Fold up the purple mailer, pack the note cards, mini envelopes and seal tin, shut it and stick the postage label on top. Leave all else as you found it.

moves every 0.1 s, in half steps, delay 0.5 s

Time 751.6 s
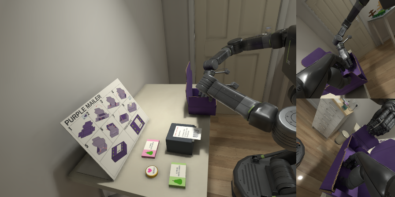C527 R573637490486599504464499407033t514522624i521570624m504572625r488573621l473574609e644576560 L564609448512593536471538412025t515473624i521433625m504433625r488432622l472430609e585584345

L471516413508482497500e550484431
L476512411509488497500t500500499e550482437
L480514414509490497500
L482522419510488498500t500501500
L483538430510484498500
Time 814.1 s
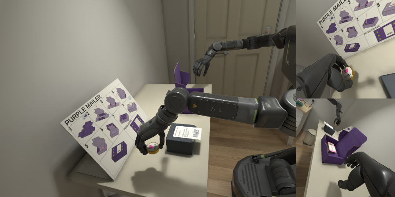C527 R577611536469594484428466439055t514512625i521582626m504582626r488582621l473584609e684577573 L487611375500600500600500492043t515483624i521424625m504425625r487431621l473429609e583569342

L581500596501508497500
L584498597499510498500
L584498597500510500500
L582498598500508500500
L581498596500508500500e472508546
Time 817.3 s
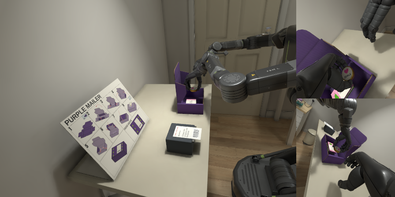C527 R577611536469594483428466439055t514512625i521582626m504582626r488582621l473584609e684577573 L555618501500600500577500437043t515483624i521425625m504425625r487431621l473429609e572579405

L490564502
L496552499t500488499m501506499
L500536500e504512501
L501520497
L501504497
hold
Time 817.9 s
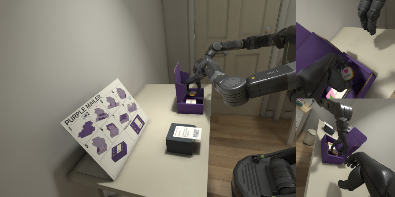C527 R577611536469594483428466439055t514512625i521582626m504582626r488582621l473584609e684577573 L553629501500600500577500437043t515483624i521425625m504425625r487431621l473429609e574585405

hold
Lt501493499i500503499m500503499
Lt501500500i500500501m500501500
Lt500501500i500499500m500499500r500499500l500499500
Lt500502500i500498500m500498500r500498500l500498500
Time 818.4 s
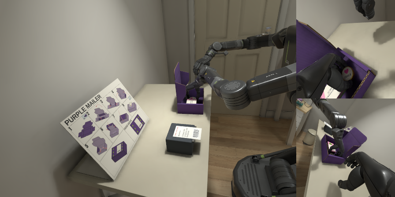C527 R577611536469594483428466439055t514512625i521582626m504582626r488582621l473584609e684577573 L553636501500600500577500437043t514483624i521425625m504426625r487431621l473429609e574587405

Lt499502500m500497500r500497500l500497500
Lt500503500i500497500m500497500r500496500l500496500
Lt500506500i500493500m500493500r500488500l500489500
Lt500504500i500494500r500488500l500487500
Lm500495500
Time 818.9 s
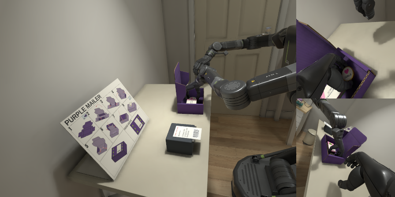C527 R577611536469594483428466439055t514512625i521582626m504582626r488582621l473584609e684577573 L553636501500600500577500437046t515486625i521424625m504425625r487430622l473429609e574587405

Lr500496500
hold
hold
hold
Lt501499500
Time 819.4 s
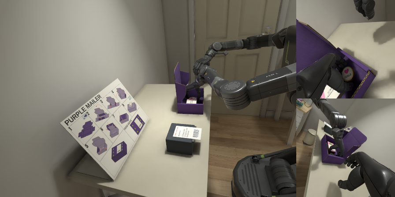C527 R577611536469594483428466439055t514512625i521582626m504582626r488582621l473584609e684577573 L553636501500600500577500437059t514491625i521417625m504417625r487417622l473414609e574587405

L505478496
L513444495
L520414491
L523402487
R493506486496490506500 L522400477501496504500t500495500i500506500m500506500r500506500l500505500e485456488
R476522464488470515500 L521398463505486509500t500489500i500511500m500511500r500511500l500511500e484454478
R463536450481454519500 L513400453509480514500t500488500i500512500m500512500r500512500l500511500e485456471
R458540443478448521500 L499398451510476516500t500499500i500501500m500501500r500506500l500506500
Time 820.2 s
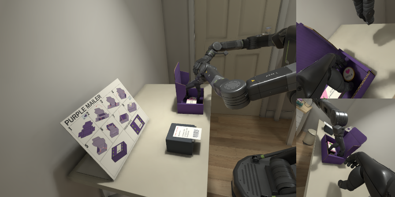C527 R577611536469594483428466439055t514512625i521582626m504582626r488582621l473584609e684577573 L554632501500600500577500437059t515490625i521416625m504416625r487416622l473413609e573585405

R459538447475452520500 L482396462509478512500t500495499i499503500m500501500r500504500l500504500
R463538452476456517500 L467394478505482509500t500498500i500503500m500503500
R474536465483468512500 L452394492502486506500t500496500i500504500
R487532481 L447392500501488504500m500501500e499434520
R498532494 L444400503501488502500t500492498i500504499m500502499e502436523
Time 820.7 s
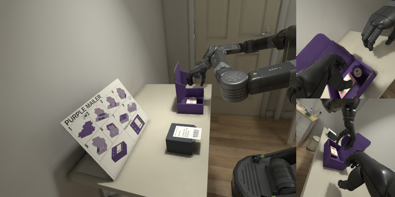C527 R573615530466589470444456430055t514512625i521582626m504582626r488582621l473584609e677585570 L559606494494600504582507443041t515481625i521426625m504426625r487425622l473423609e570574400

R504530499 L443414506501490502500t500499500i500501500m500501500e505446519
R502524499 L436444510501494502500i500499500m500501500
R501518497 L425486516
Ri500497500m500496500 L433510516501498502500i500499500
Ri500496500m500495500 L464510507
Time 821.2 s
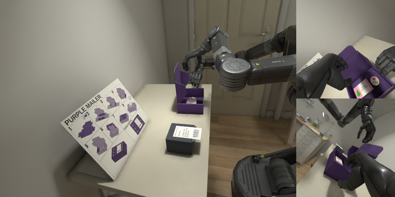C527 R565626519469578445474438426055t514512625i521582626m504582626r488582621l473584609e659600558 L547577490485599507589516458033t515477624i521430625m504429625r487429622l473427609e568557402

Ri500495500m499494500
Ri500494500m499493500
Rm499492500 L501500497
R501514496i500494500m500492500
Ri500494500
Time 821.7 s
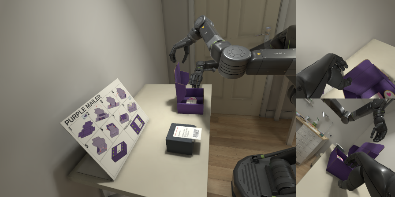C527 R565628519468577444475437427059t514511625i521585625m504586625r488582621l473584609e659600557 L531569493485599506591517462032t515476624i521429625m504430625r487429622l473427609e570553407

Ri500493500m500491501 L500500500
hold
Rm500490500
L499498498
Ri501494499
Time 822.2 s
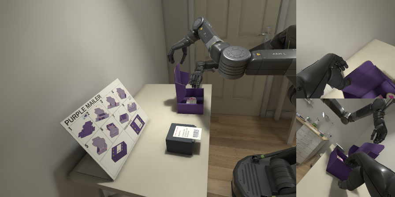C527 R565628519468577444475436427058t514511625i521584625m504585625r488582621l473584609e659600557 L531569493484598506591517462032t515476624i521430625m504430625r487429622l473427609e570553407

Rm500490499 L499500498
Ri501494499 L501514497
L501530497
Rm500490500 L501538497
Ri500495500 L501538496502500499500t500497500i500502500m500503500r500503500l500502500
Rm500489500 L501524496t500495500i500505500m500505500r500505500l500505500
Lt500495500r500505500
